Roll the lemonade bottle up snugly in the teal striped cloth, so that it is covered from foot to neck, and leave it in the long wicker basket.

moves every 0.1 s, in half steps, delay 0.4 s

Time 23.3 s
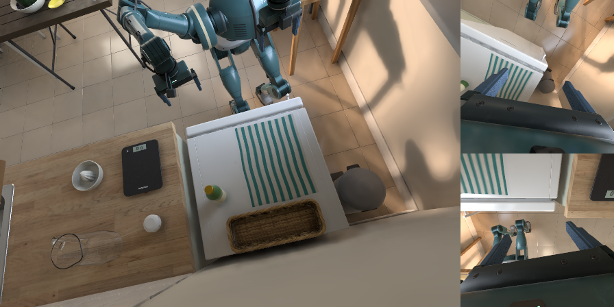C570 R433668364500600501410500457110e395632425 L516654400500600499590500544110e539624467

hold
B503498498
B511491494
B520483488
B529476482
B535471478
B538469477
B537470478
B533473480
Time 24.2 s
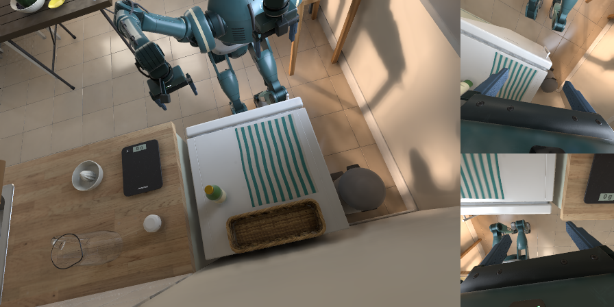C570 R428668358500600500409500459110e392632422 L512654392500600499591501541110e537624461

B526478484
B517485489
B507494495
hold
hold
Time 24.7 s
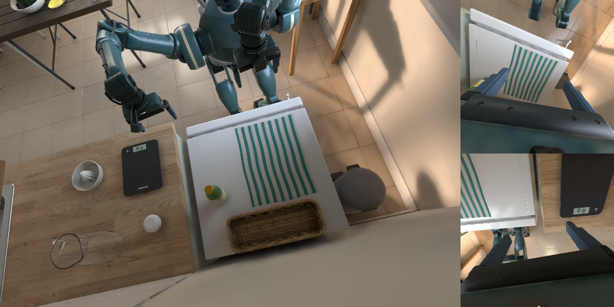C570 R410669338500600501406500467110e379632405 L497654365500600500594500534110e527624431

hold
hold
hold
hold
R500496500 L500496500
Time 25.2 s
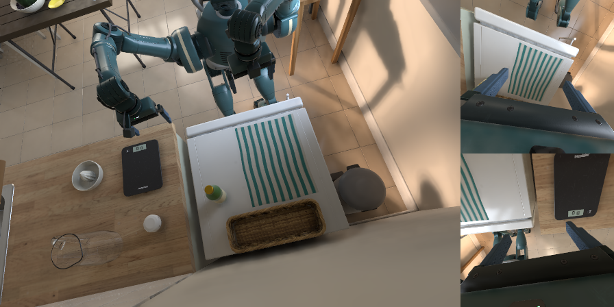C570 R407668335500600501405500468110e376632401 L494654361500600499595500532110e525624425

R500486500e500486500 L500486500e500486500
R500472500e500470500 L500472500e500470500
R500458500e500460500 L500458500e500460500
R500448500e504456499 L500448500e496460498
R500450500e504456499 L500450500e496460498
R500458500e500458500 L500460500e499460498
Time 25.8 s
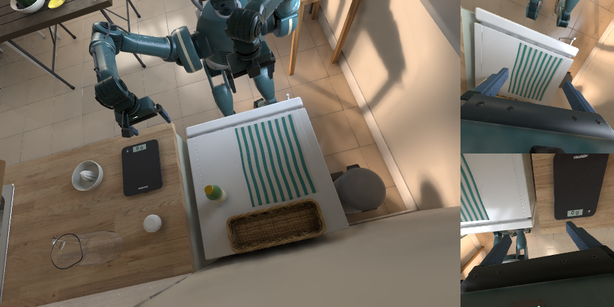C570 R407665335500600501405500468110e376628401 L494650361500600500595500532110e524621425

R500462500e500460500 L500462500e502460499
R500460500e500460500 L500460500e500460500
R500462500e500460500 L500460500e500460500
R500462500e500460500 L500462500e500460500
R500466500e497462500 L500466500e503458500
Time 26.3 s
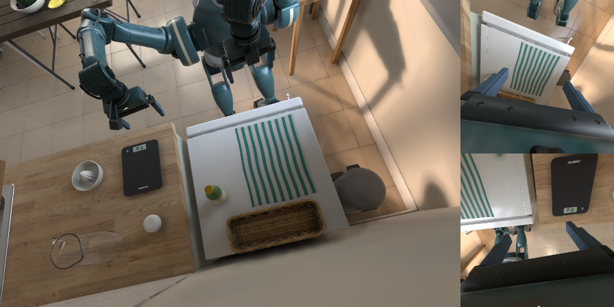C570 R407652335500600501405500468110e377617401 L494638361500600500595500532110e524610424

R500476500e494468499 L500476500e505460504
hold
R500500500
hold
hold
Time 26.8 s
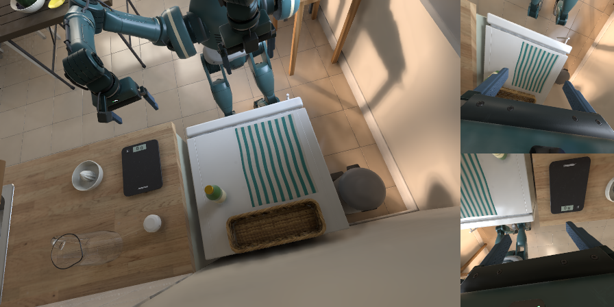C570 R407643335500600501405500468110e376606401 L494628361500600499595500532110e524599425

hold
hold
L498502497
L494506495499500506500
L489510491498500511500
L484514487498500514500
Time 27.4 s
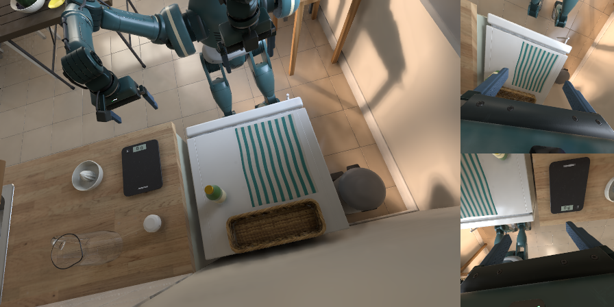C570 R407643335500600501405500468110e376606401 L494628361500600499595500532110e525599425

L476518483495500518500
L468522479497500524500
L462524478496498529500
L458524475496496532500e523506494
L453520475496494537500e524506493
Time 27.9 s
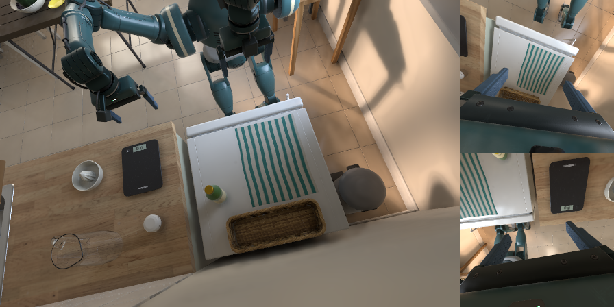C570 R407643335500600501405500468110e376606401 L490632358489599497594511532110e527599424

L449516472497490541500e531510488
L446512472498486546500e536514489
L446508472500482549500e538518488
L448500471501480550500e541518488
L451494468504474554500e545520488
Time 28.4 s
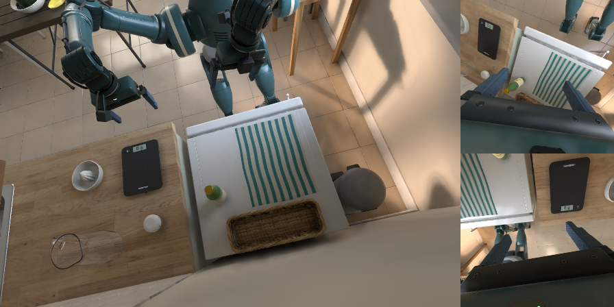C570 R407643335500600501405500468110e376606401 L479637352462592494586538535110e532601421

L459490465507470556500e547524487
L469486463510466556500e546528489
L480482458513462557500e546530489
L495484455516458555500
L511490453521454554500
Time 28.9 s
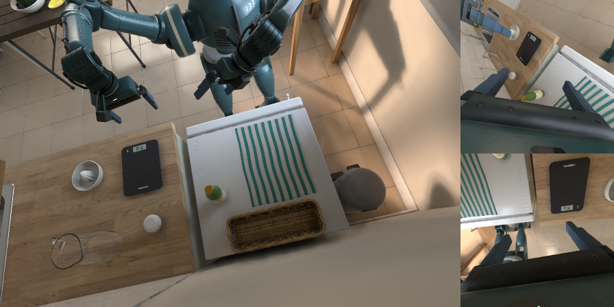C570 R407643335500600501405500468110e376606401 L465637344426565484551570550110e542606417

L525498453526450550500
L540508452529448548500
L551520457531448544500
L563536461535446539500
L570550468537446535500
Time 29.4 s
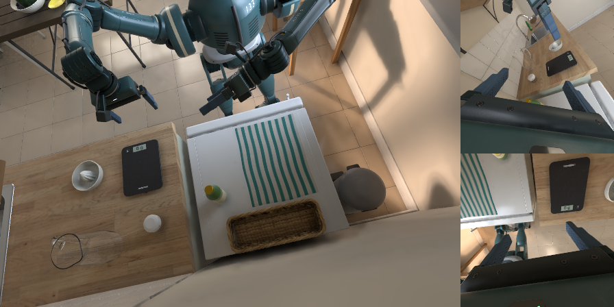C570 R407643335500600501405500468110e376606401 L464634331414524455482568571110e558616414

L575562479539448531500e541540503
L581576490542448525500e541542503
L581584504541450520500e538540505
L579590518541452517500e535538507
L575592530542454512500e531534510
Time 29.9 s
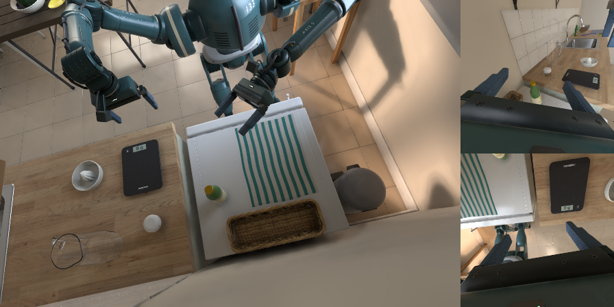C570 R407643335500600501405500468110e376606401 L481645321438517423428526564110e570627414

L573590542542456507500e527530510
L570588551539460504500e525530512
L565582557537464501500e526528513
L558574562535468497500e522526511
L552566564532472497500e517524510
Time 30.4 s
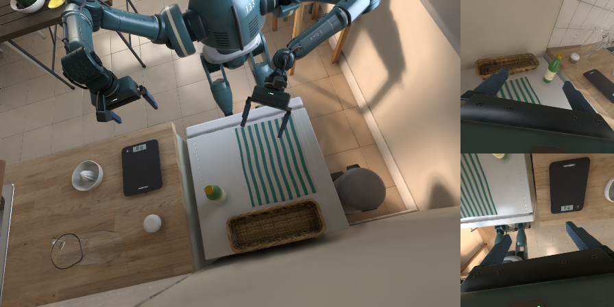C570 R407643335500600501405500468110e376606401 L503669327472544415404495529110e579637416

L546558563531474495500e517522510
L543548558527478493500e514518510
L536540555523482494500e511516509
L530532550520484493500e509516506
L526524540517488493500e509512506
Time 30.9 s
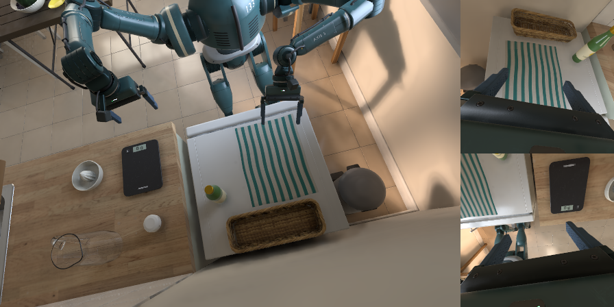C570 R407643335500600501405500468110e376606401 L517688342494567426400491500110e585643419

L520520532514492495500e506508505
L513514522508494497500e506504505
L506506513504496499500e501504502
L503502505
hold
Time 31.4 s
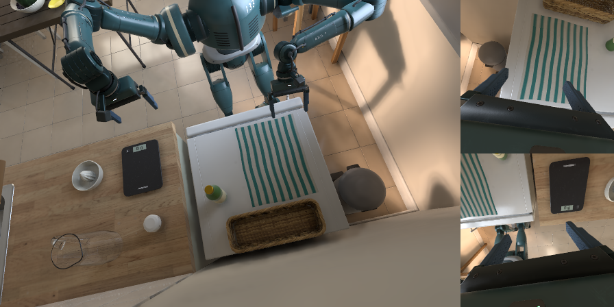C570 R407643335500600501405500468110e376606401 L527698356509581442401499483110e589649422

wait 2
R497500500
R494500502500502500500
R486500505498504501500
R476500507496506501500
R467500509496510501500
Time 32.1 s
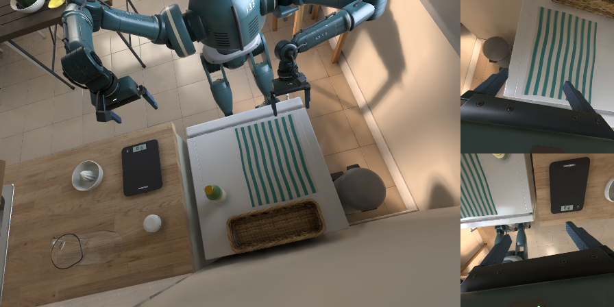C570 R407643335500600501405500468110e376606401 L528699358510582444402500481110e589649422

R462500512496512501500e481502525
R457502515496512501500e477504531
R451504517496514501500e471512532
R445510519496516501500e467518533
R444514522494516499500e465522537
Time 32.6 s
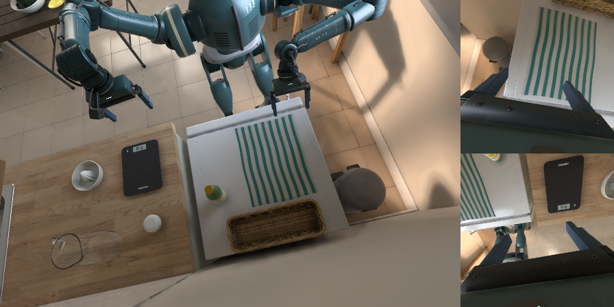C570 R401643337499600498403499474110e372608406 L528699358510582444402500481110e589649422

R444518525494516499500e463526538
R447524525496518498500e462532536
R450530526495516496500e462536536
R453536523495514496500e463542534
R462540522497514495500e465548530
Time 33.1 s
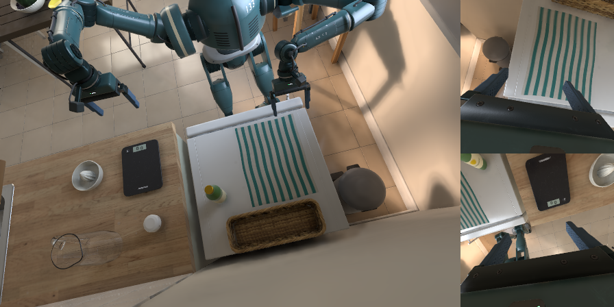C570 R387645343499600493401498488110e362613416 L528699358510582444402499481110e589649422

R469544519497512495500e466552524
R479548515497510495500e468554520
R489550512497508495500e470558513
R500550507497504495500e474560508
R511548502494502495500e478560501
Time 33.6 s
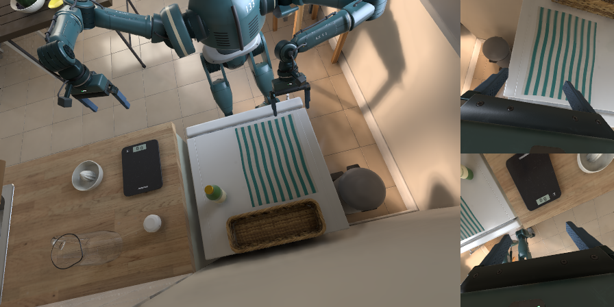C570 R375655349502599488400502502110e352626425 L528699358510582444402499481110e589649422

R520546498494500495500e481562494
R528542495492498496500e486556488
R535536490492496499500e489556481
R541530488492492499500e493550476
R547524487490492500500e496544473
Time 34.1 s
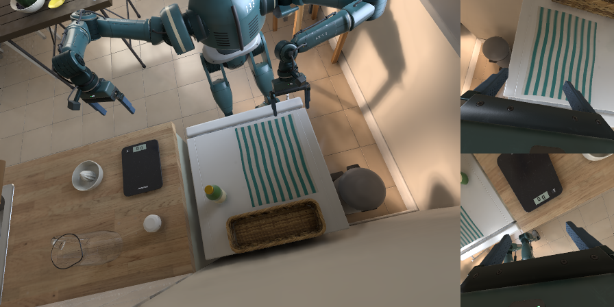C570 R374668351507598483401508507110e345642426 L528699358510582444402499481110e589649422

R551516486488492501500e500538468
R552510488488490501500e501530470
R552506488487490502500e503526469
R551500489487490502500e503522469
R548496491487490502500e504516471
